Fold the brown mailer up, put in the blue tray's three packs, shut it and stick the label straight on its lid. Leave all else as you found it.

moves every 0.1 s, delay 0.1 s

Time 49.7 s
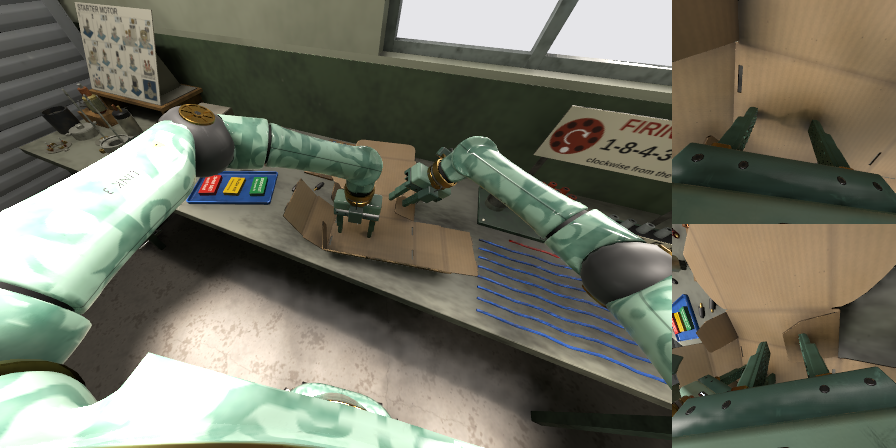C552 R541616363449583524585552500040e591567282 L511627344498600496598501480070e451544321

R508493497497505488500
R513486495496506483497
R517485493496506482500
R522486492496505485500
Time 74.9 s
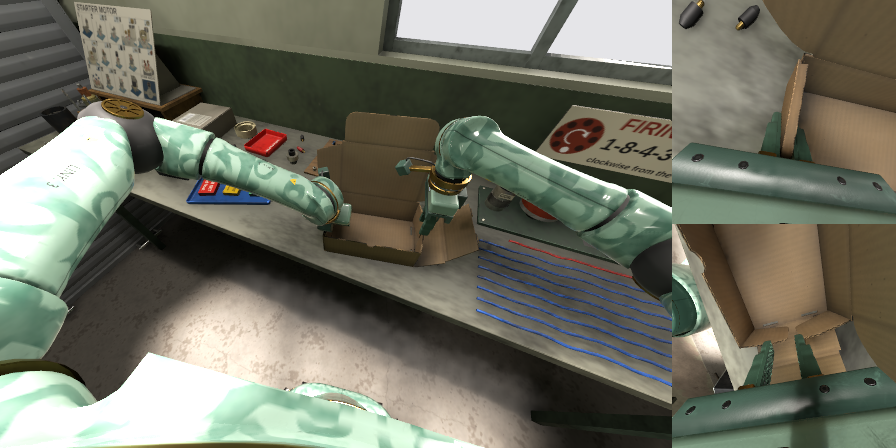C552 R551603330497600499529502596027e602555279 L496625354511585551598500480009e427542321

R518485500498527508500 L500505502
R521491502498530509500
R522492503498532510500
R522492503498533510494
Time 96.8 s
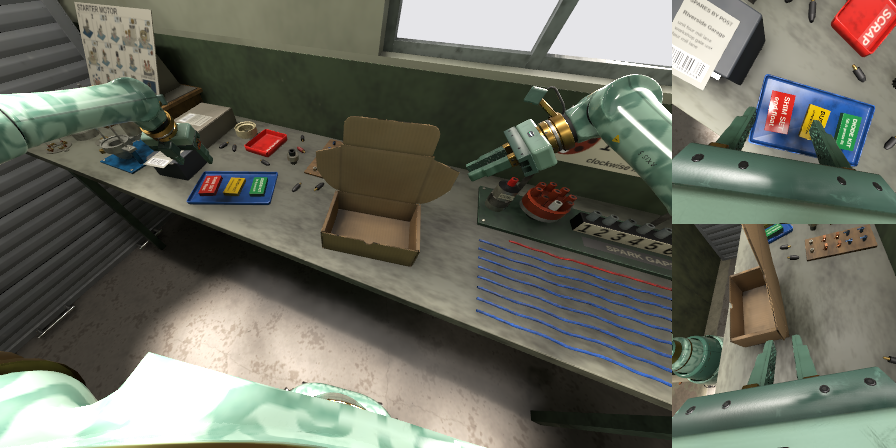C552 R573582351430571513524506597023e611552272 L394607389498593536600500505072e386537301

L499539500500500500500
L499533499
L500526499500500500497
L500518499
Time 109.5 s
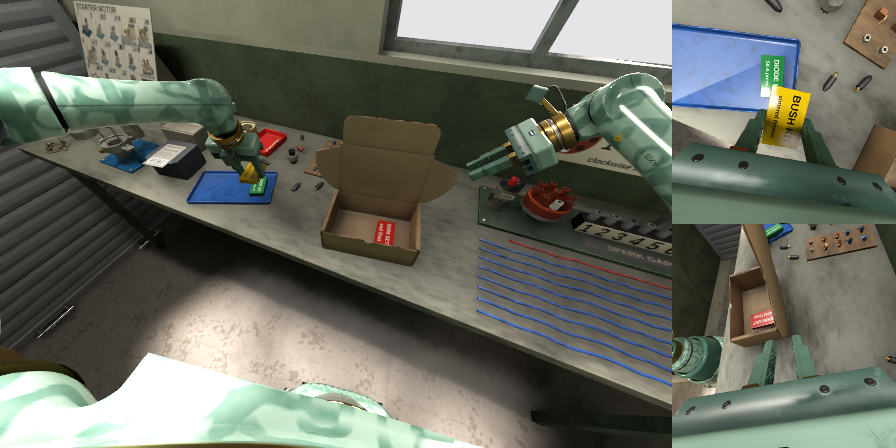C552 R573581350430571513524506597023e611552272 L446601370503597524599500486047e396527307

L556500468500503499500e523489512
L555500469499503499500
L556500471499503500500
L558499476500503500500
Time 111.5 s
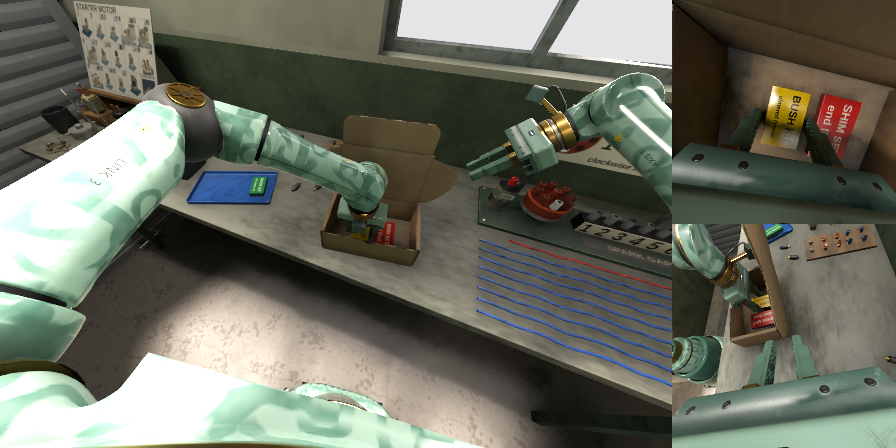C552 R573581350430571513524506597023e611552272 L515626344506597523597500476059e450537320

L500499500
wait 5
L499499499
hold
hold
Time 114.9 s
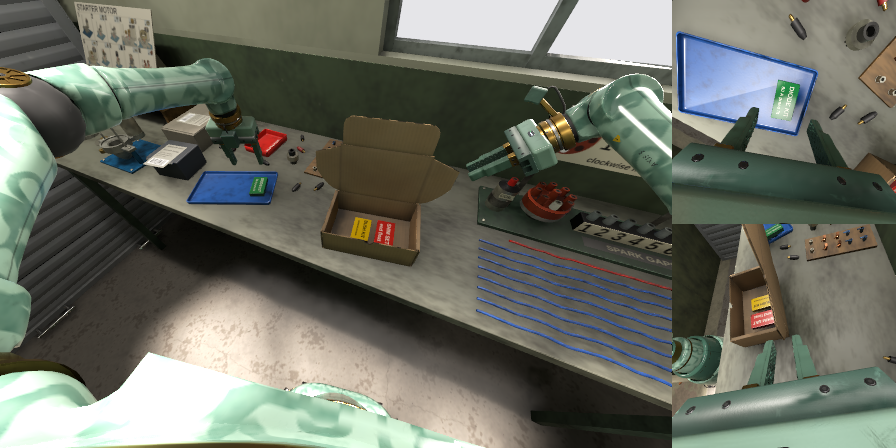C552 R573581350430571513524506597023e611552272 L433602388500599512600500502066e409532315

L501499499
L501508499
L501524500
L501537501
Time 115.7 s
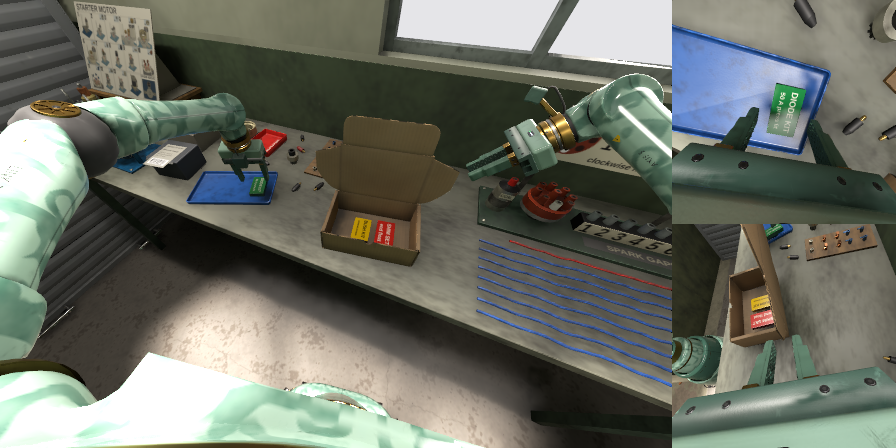C552 R573581350430571513524506597023e611552272 L433622388500599511600500503066e413544316

L500514500
L500507500500500500497
L500503499
L500501499500500500497
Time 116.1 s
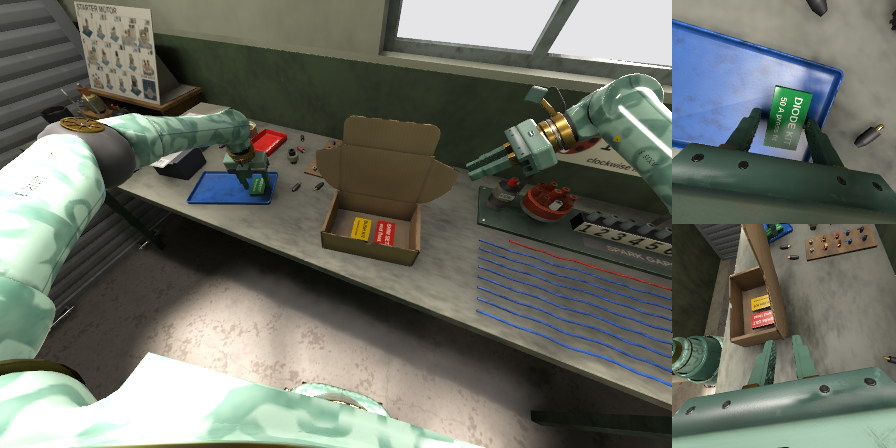C552 R573581350430571513524506597023e611552272 L433626388500599512600500502060e414547317

hold
L500499500500500500497
hold
L500499499500500500497
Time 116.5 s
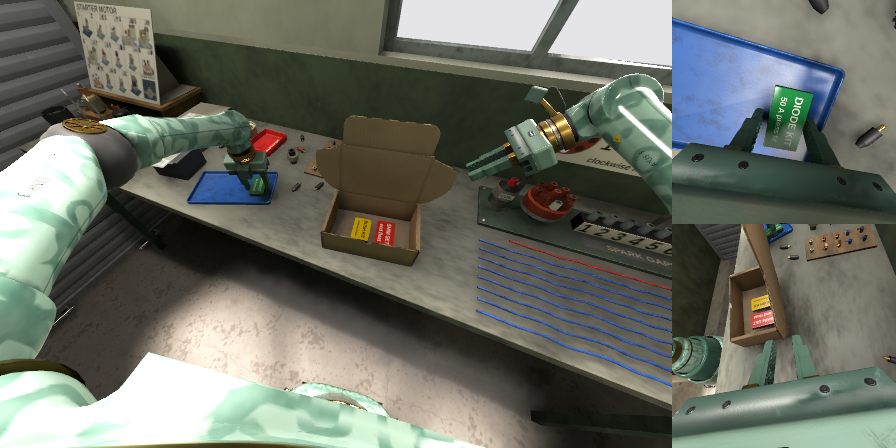C552 R573581350430571513524506597023e611552272 L434627388500599512600500502054e415547317

L500499499
L500499500500500500497
hold
L500500499500500500497
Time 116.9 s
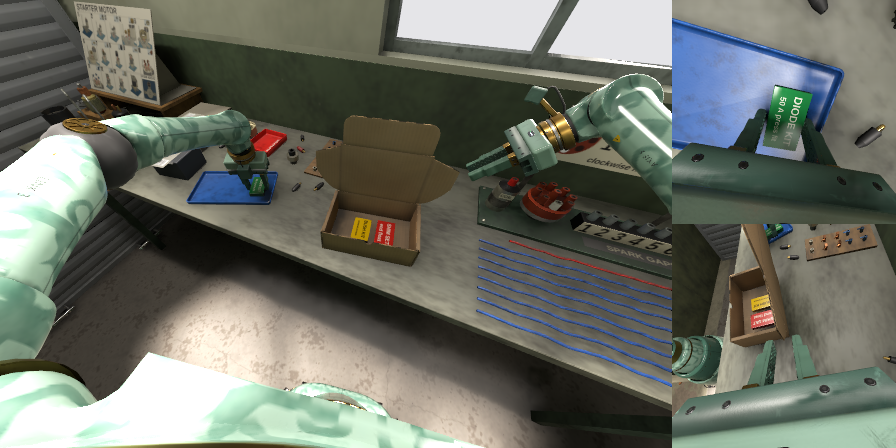C552 R573581350430571513524506597023e611552272 L434627388500599512600500502048e415547317

hold
L499499499501500500497
hold
L500499500500500500497
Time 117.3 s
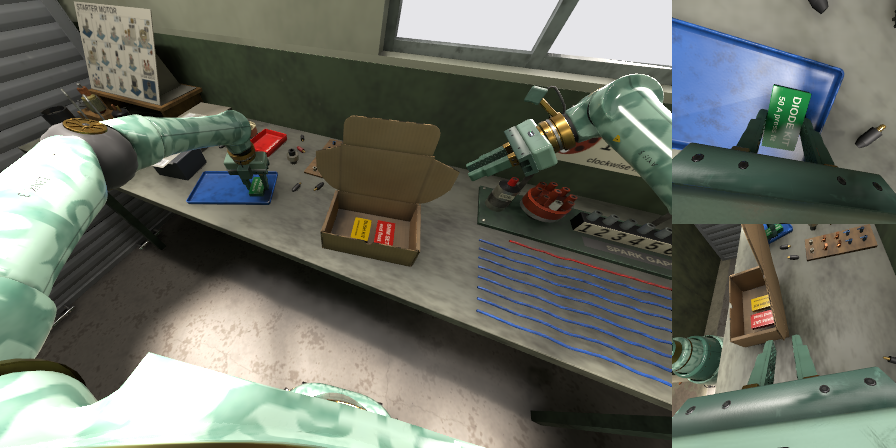C552 R573581350430571513524506597023e611552272 L433627388500599512600500502044e414547316

hold
L501490500e499491500
L500469499500500500497e492478499
L500451498
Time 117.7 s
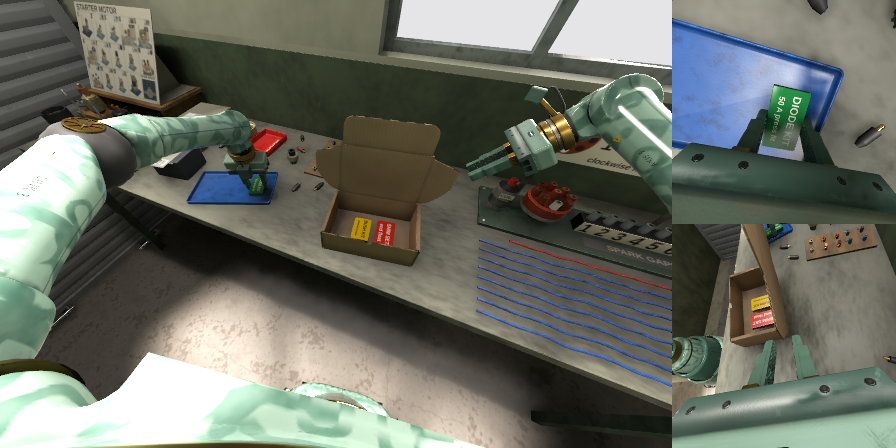C552 R573581350430571513524506597023e611552272 L434624388500599512600500502044e413542316

L502446496
L510453490500501500500
L524469478500503500500
L537484466500504500500e491478494
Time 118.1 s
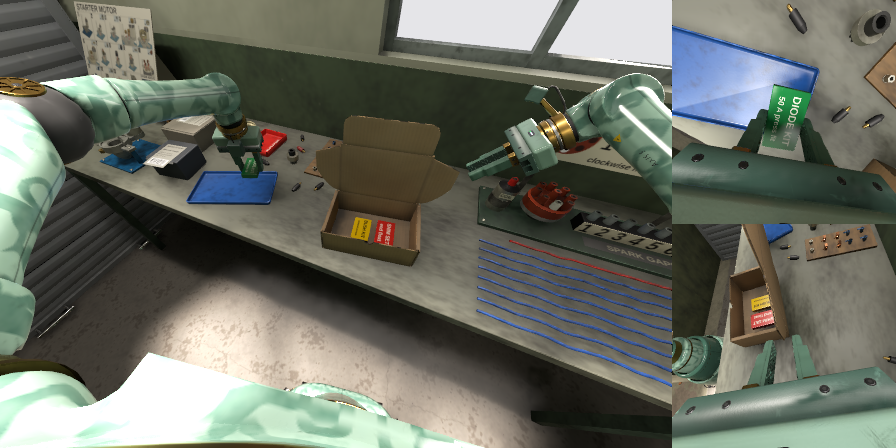C552 R573581350430571513524506597023e611552272 L437604385500599513600500501044e407531314

L545493458499505500500
L549498454499506500500
L551500453499506500500
L552499456499506500500
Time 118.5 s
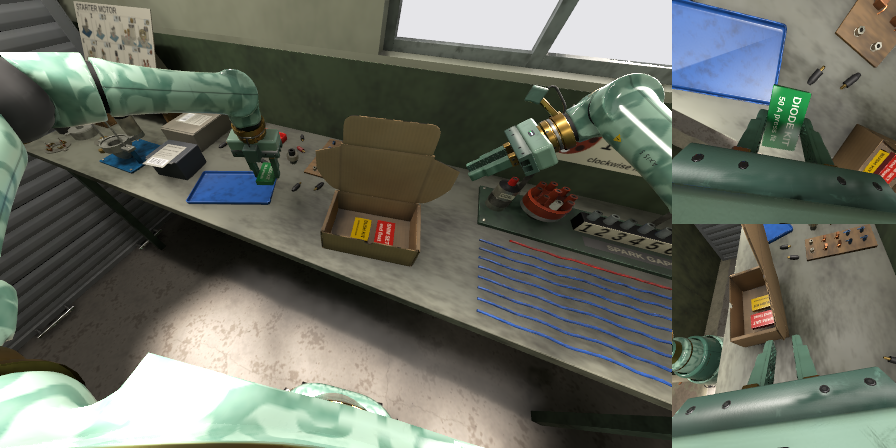C552 R573581350430571513524506597023e611552272 L456601368501599513600500494044e407524313

L555499461499505500500
L560499468500505500500
L563500476500505499500
L565500480499504499500e551495510
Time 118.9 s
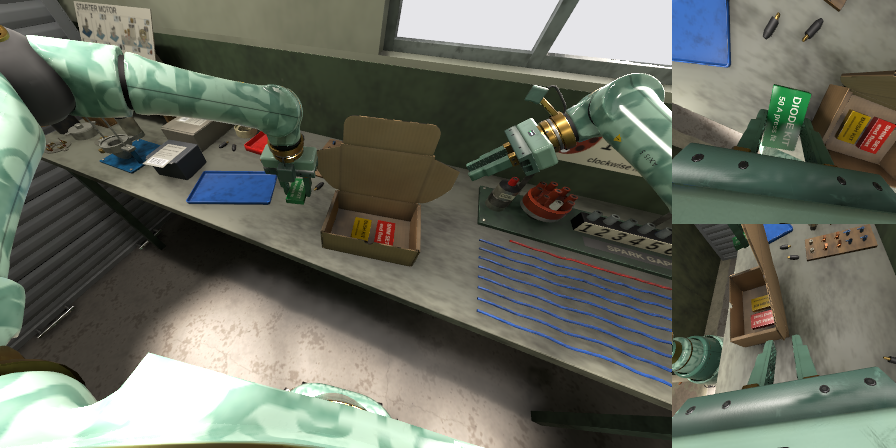C552 R573581350430571513524506597023e611552272 L480601353501599513599501486044e421522317

L565499482499504500500
L566498482500504500500
L565499482500504499500
L563502483500504499500
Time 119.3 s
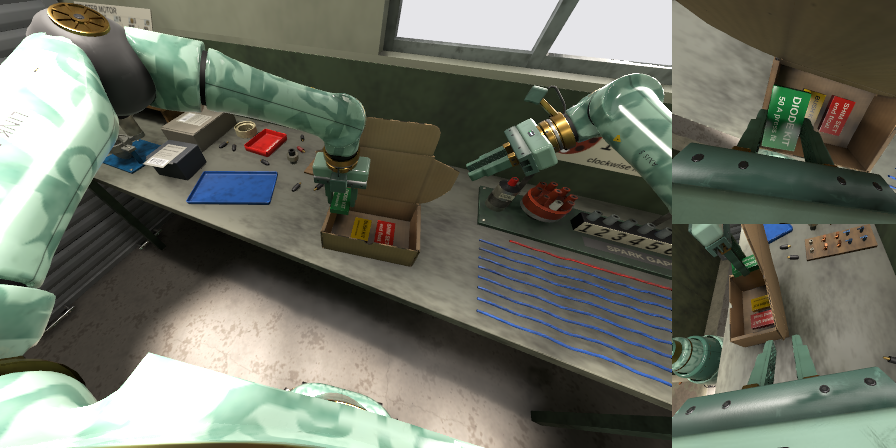C552 R573581350430571513524506597023e611552272 L508601346502599512598500480044e445522319

L556508485500504499500
L544518488
L524534493
L508542498501501500500
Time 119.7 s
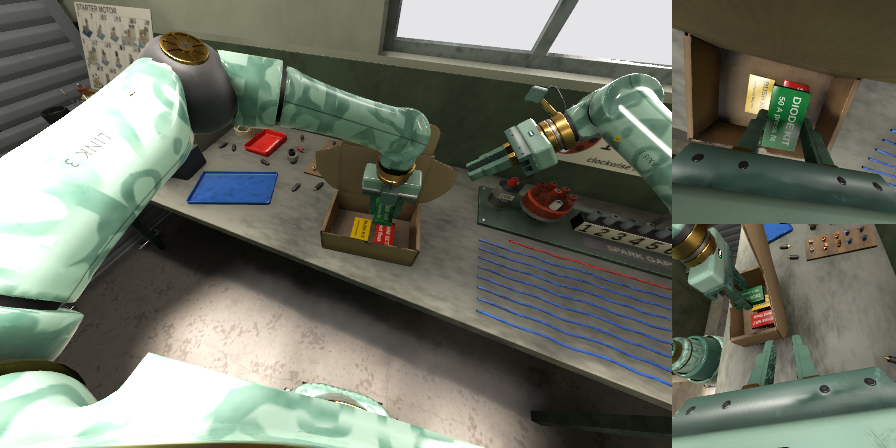C552 R572581350430571513524506597023e611552272 L530607340503599511597500476044e463530317

L501537500
L500526500
L499516500
L499510500500500499512
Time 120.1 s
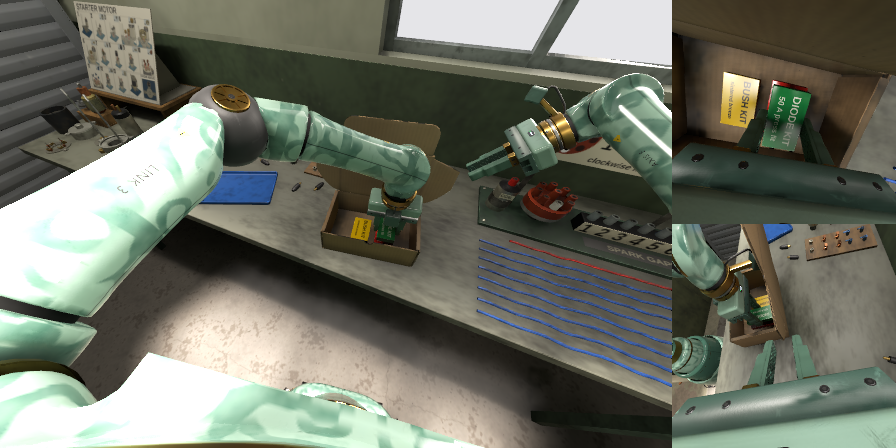C552 R573581350430571513524506597023e611552272 L531621340502599512597500476044e465538316

hold
hold
hold
hold
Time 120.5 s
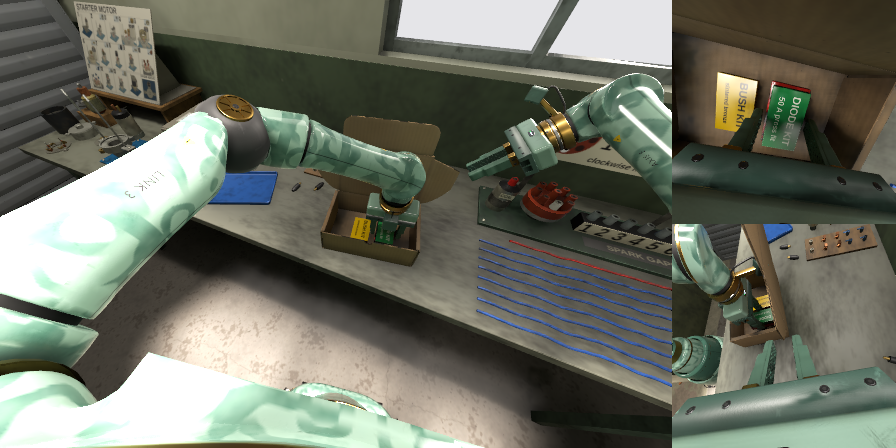C552 R573581350430571513524506597023e611552272 L531623340503599511597500476056e465539317

hold
L498477496e497480501
L497455492
L493448492
L487455493500500499492
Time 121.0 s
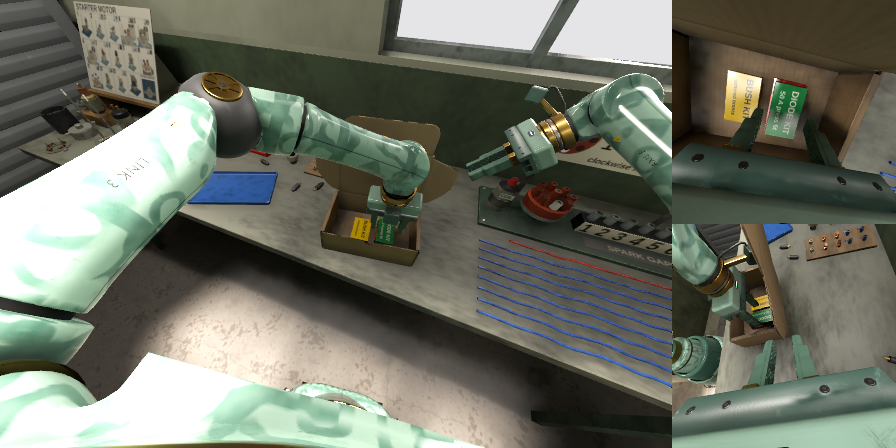C552 R573581350430570513524506597023e611552272 L530611338504599512597499475056e462528317

L474468499500500496500
L460482504501500493491
L451490507501499492500
L448492508501499492493
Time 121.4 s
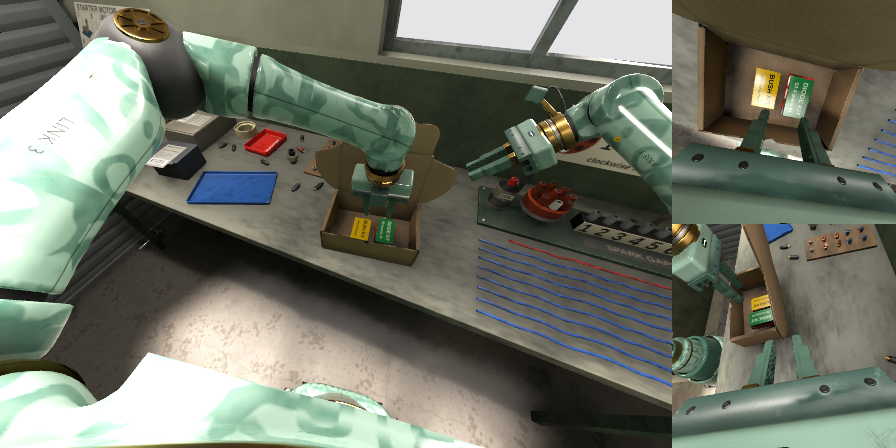C552 R573581350430570513524506597023e611552272 L517600339511599513597493476040e441520319

L449492508501500491500
L452492508501502491496
L460492510503508491500
L472491512505515492500
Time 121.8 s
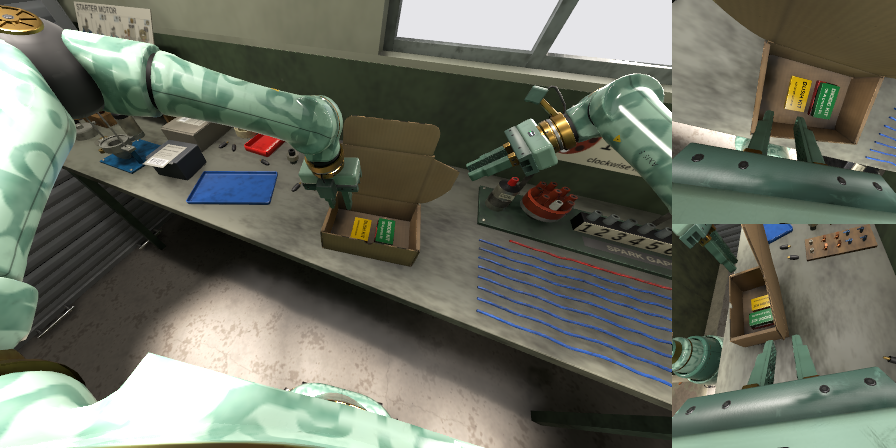C552 R573581350430571513524506597023e611552272 L495596343526595515593479471029e414523315

L483491514507522492500e465513488
L490490515509526491500e474514490
L491489515510528491500
L491489514510529491497
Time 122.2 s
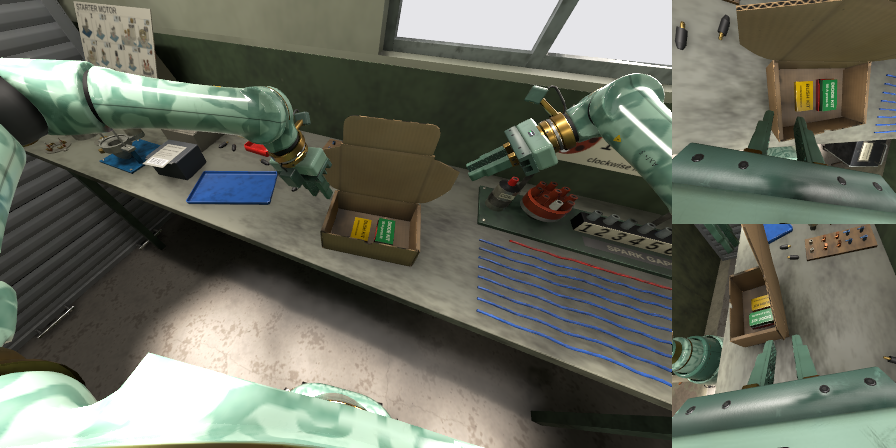C552 R573581350430571513524506597023e611552272 L489592349541590514577474442029e401529311

L491489514510529491500
L491489514510528491500
L491489514510529491500
L491490513510529491500
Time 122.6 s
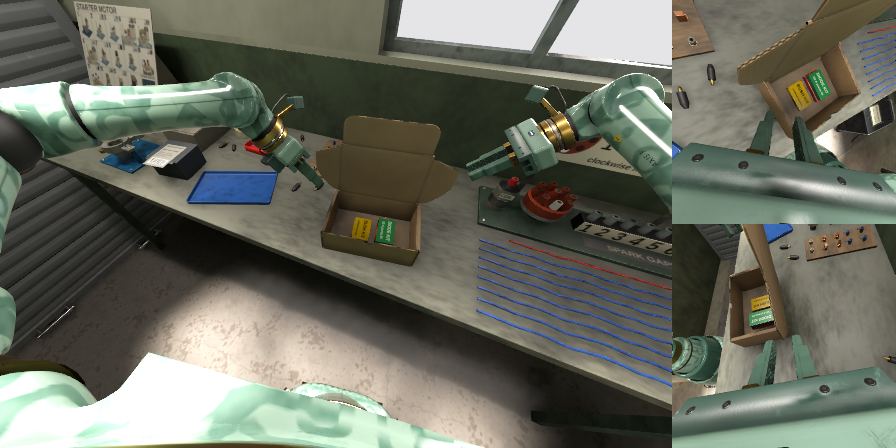C552 R573581350430571513524506597023e611552272 L485588355557582505542476413026e396537308

L491490513510529491500
L491489513510528491500
L491489513510528491500
L492489516510526492500
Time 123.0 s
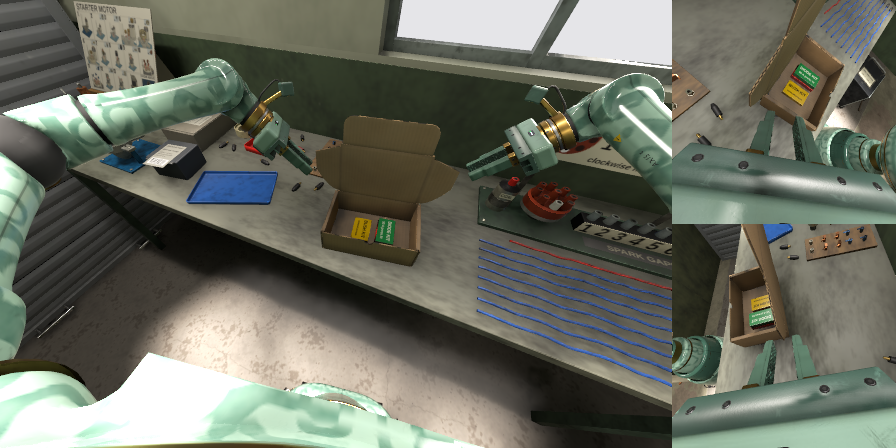C552 R573581350430571513524506597023e611552272 L481583361567573487494488401026e400543311

L498488527507518495500e535508516
L504488535504509497500e547508520
L506494524501503499500
hold
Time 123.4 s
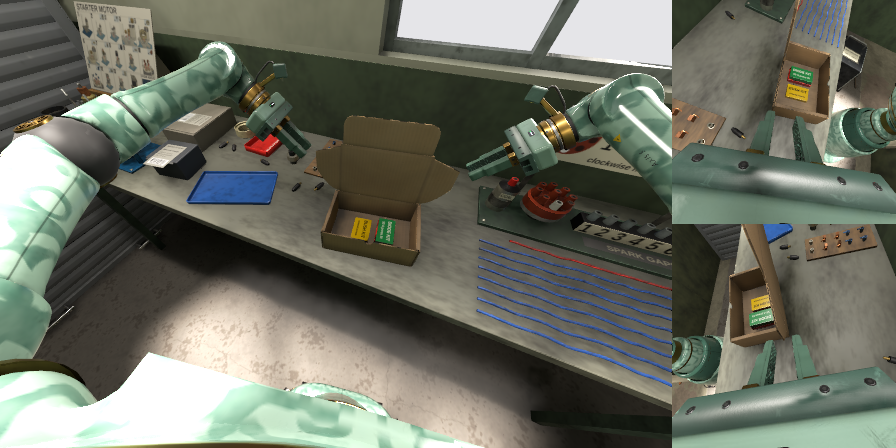C552 R573581350430571513524506597023e611552272 L481579372569570479475496403026e415545317

hold
L499499500
hold
hold
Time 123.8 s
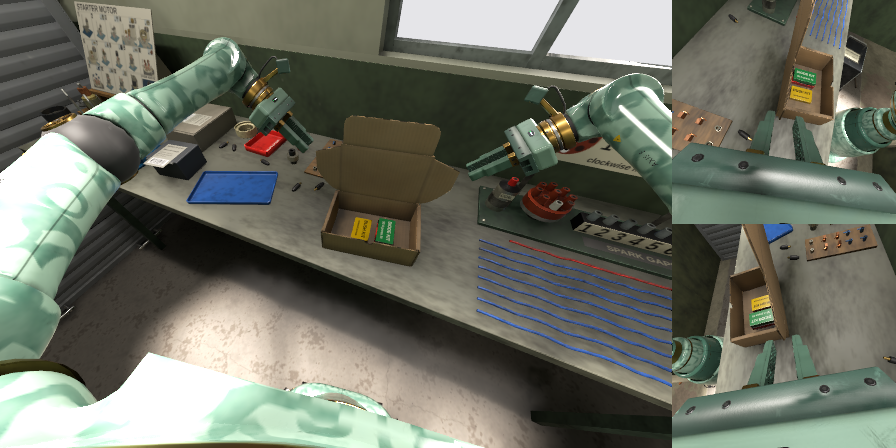C552 R573581350430571513524506597023e611552272 L481579373568570480476495403026e416545317

R488510498501499500500 L511510495500497500496e498512498
R477520498501498500496 L520519492500495500500e497519497
R477522499 L521521493500496500496e500517498
R483516501500499500496 L516515496
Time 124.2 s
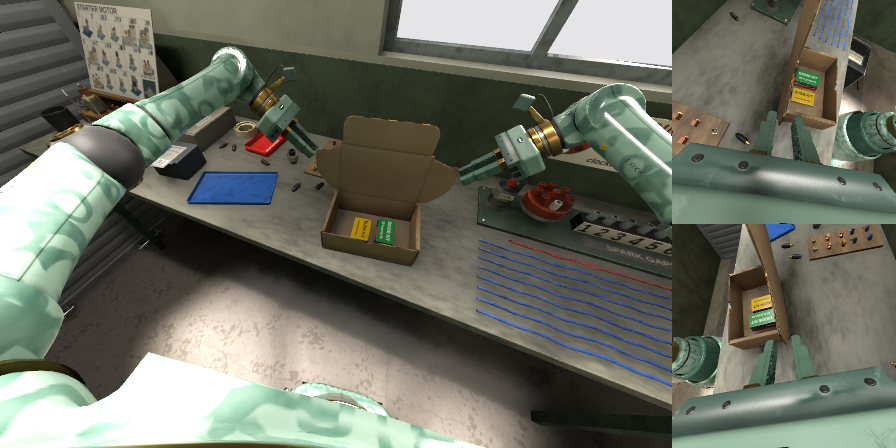C552 R567587350430570512522505597019e610556272 L487584371569570483480495402017e416551317

R490509501 L510509497500500500496
R494505500501500500496 L506505497
R497502500 L503503498500500500496
R499501500500500500497
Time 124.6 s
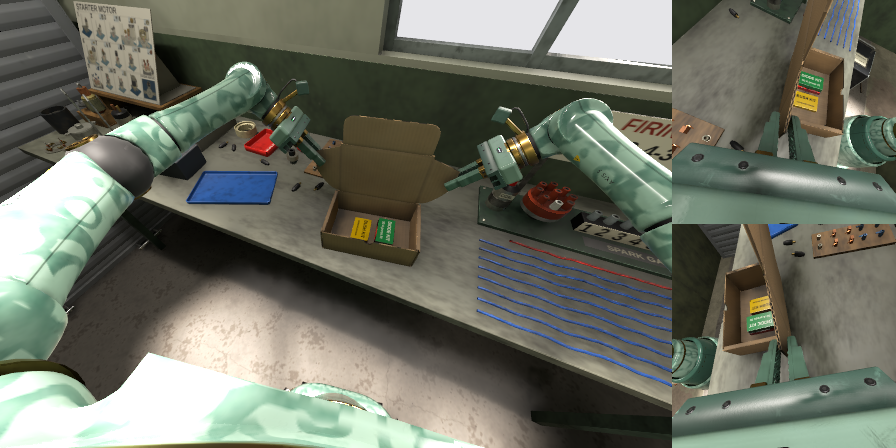C552 R563591351430570513522504597011e609558272 L491588370569571483480495402009e417553317

L500499500500500500497
R499499499500500500497
L499499500500500500497
hold
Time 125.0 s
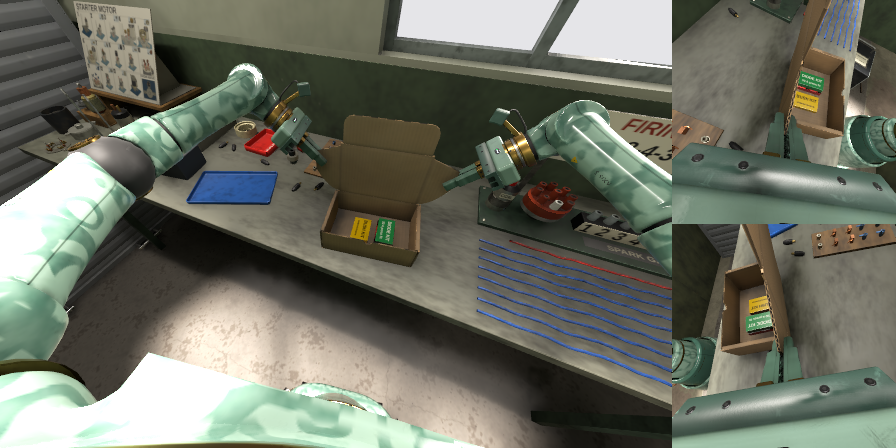C552 R562591351430570512522505597002e609558272 L491589370569571483480495402002e417552317

R500499499500501500500 L499499499501499500500
R499499495501509499500 L499499496502495500506
R498499491502519498500 L499499493503489500500
R496499488502527499500e529501465 L499499490502480500500
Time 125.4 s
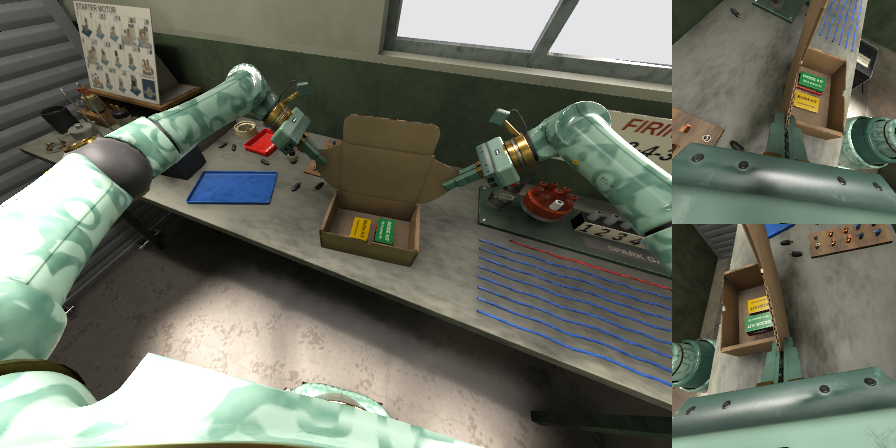C552 R562591349432571520531503595003e614559266 L490589369569571487485497401002e412553314

R495499488501531499500 L500499489500471501500
R492499488500534499500 L501500487499466501500
R490500488500536499500 L502500486500464501500
R488500490500536500500 L504500487499464501500
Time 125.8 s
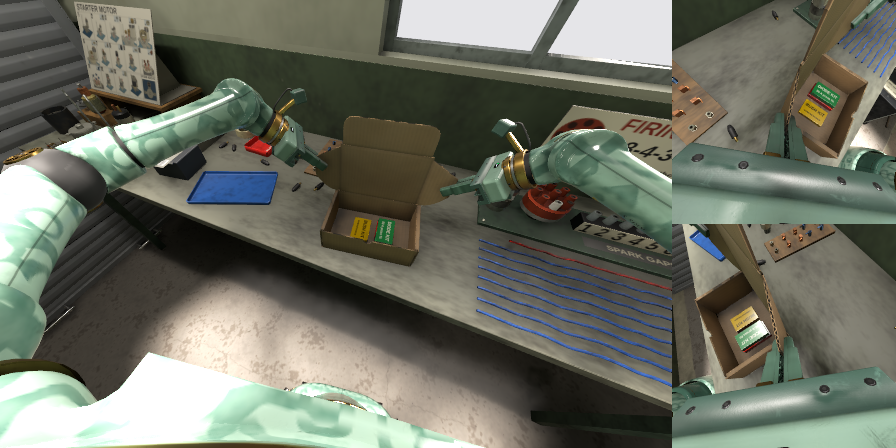C552 R559591345450572549571501570003e623557255 L491589365567572519529499404002e397551308

R487500492500535500500 L506500488499465500500
R486500495499536500500 L508501489499465500500
R485500497500537499500 L510501490499464500500
R485500498502536499500 L510501492500464499500
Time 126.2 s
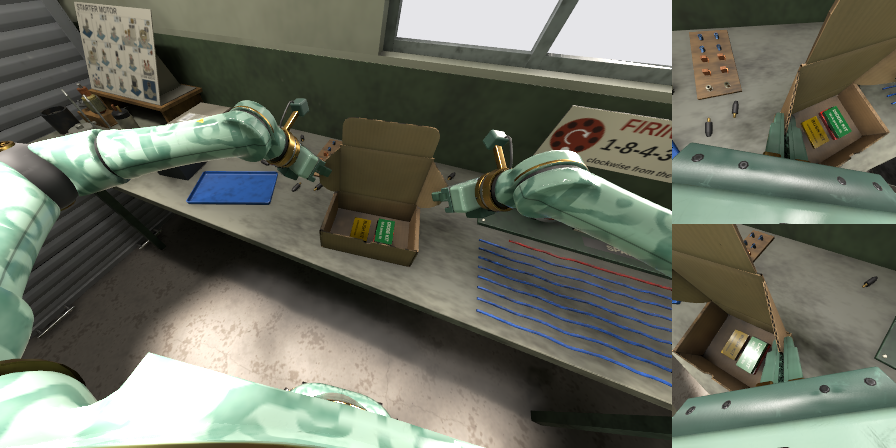C552 R554591341483572567597501524003e618559262 L493589360547572552574500433003e400550310

R486501499504533499500 L510502493502466499500
R488502498506528499500 L509503493505471498500
R489503497508523498500 L507504493507477496500
R491505495512518498500 L504507491511482495500
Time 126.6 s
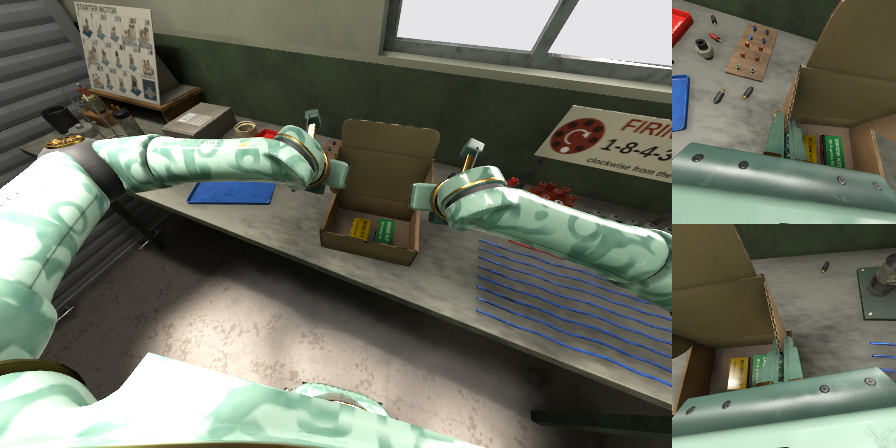C552 R548592340516567572597501478003e604565274 L497589356520567572596500473002e415554316

R492507493517513497500 L502509489515487494500
R494510491520507495500e487522497 L499511487519492494500e509526495
R496512490521502494500e494517494 L497513488521497494500e503526493
R497513490521500494500e497516492 L497514488521499495500e500526491
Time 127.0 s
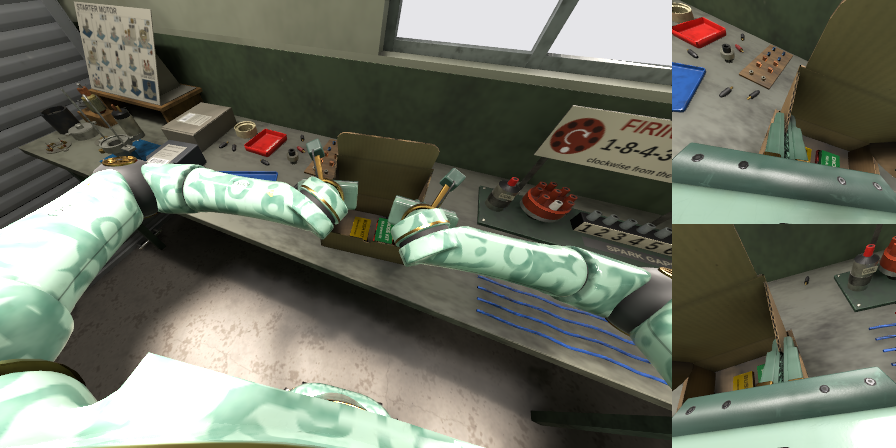C552 R545595337532546583592505462003e598574273 L498592352512545588599495488002e419564314

R497513491521499494500e496516493 L497514489520499495500e502525490
R498511493518499494500e496512494 L497513492518500496500
R499509494514499494500e496511494 L498511494515501498500
R499505497508499496500e498508495 L499507496508501499500
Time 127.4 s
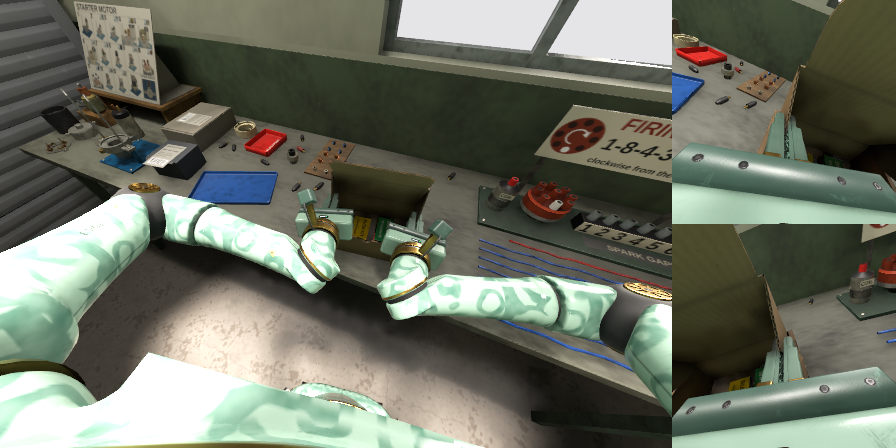C552 R545601334533518593593508465003e596580270 L496598348516518597599492486002e420572311

L499503498503500500500
hold
R500499499500500500500
hold
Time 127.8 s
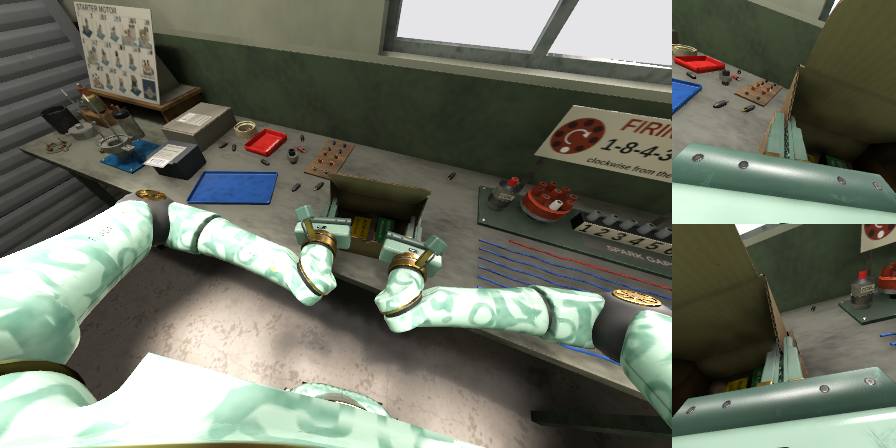C552 R545602333533513594594508466002e596581270 L496599347516512598598492485002e420573310

L500500500500500500510
hold
hold
hold
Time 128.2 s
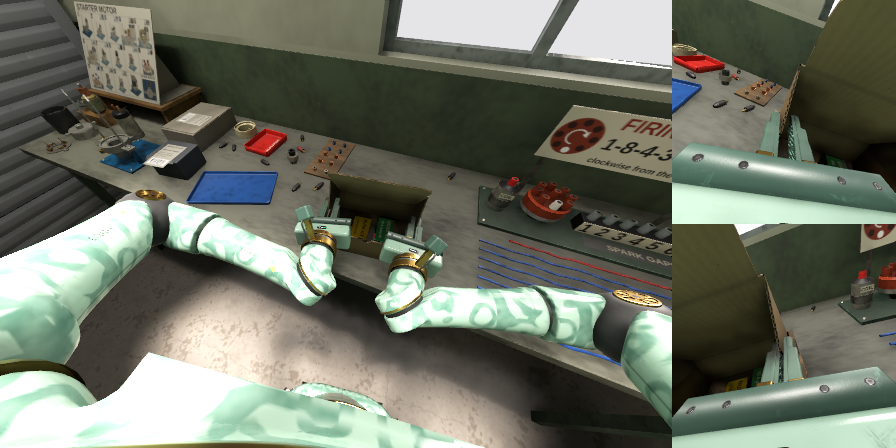C552 R545602333533513593594507466002e596581270 L496599347516512598598492485012e420573310

L499499499500500501500
R500499501 L496494492501504504500
L492488484502508507500
R500499501 L492484480501507505500
L493485481500504502506
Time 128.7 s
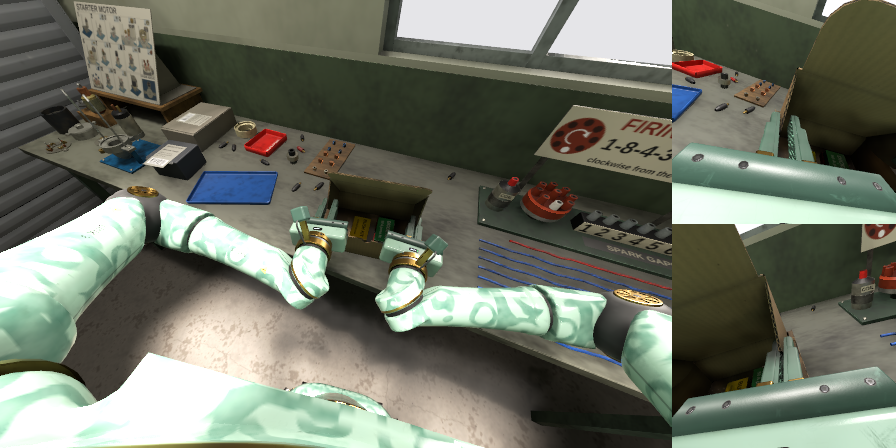C552 R545602333533513594594508466002e596580270 L494596343523512597597499477012e415569310

R501500500501498498500 L486491490497511502500e473468502
R502500499500496496500 L476497501493522504510
R503500499499495496500 L474496507488525508500e439427485
R503500499499495496500 L480493507484523513508e443442472
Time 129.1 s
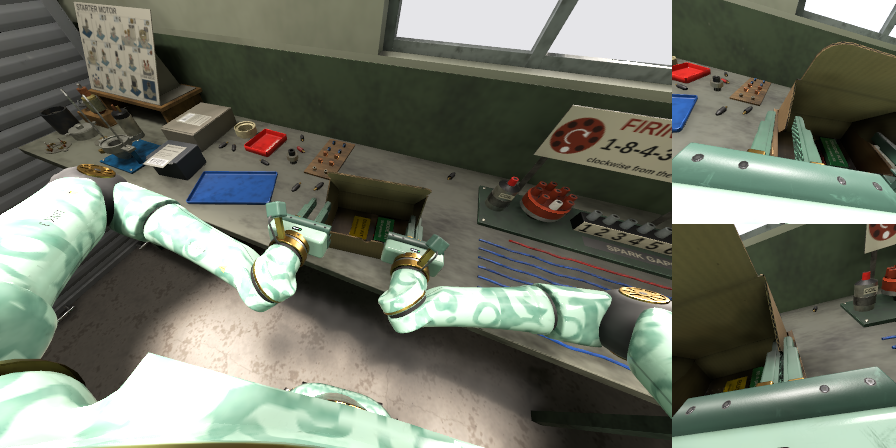C552 R545602333529513595595504470002e599577270 L487593340542521588590501457024e397549308

R503500499500496496500 L489488506482520517500e458453472
R503500499500497497500 L493483506481518519507e478450480
R502499500500498498500 L496481506480517519500e495441490
L496481505481516519507
